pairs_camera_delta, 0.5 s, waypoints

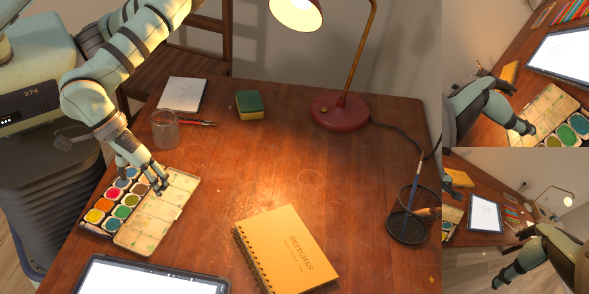R -430 9 622, 1 72 69, 54 58 -61, 81, tips 13 -10 103, 18 89 104, 3 90 105. L -156 70 789, 2 72 69, -90 -28 32, 72, tips 12 3 105, 18 -82 106, 3 -82 105. Camera 711, -1 -72 -69

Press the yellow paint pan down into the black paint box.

done
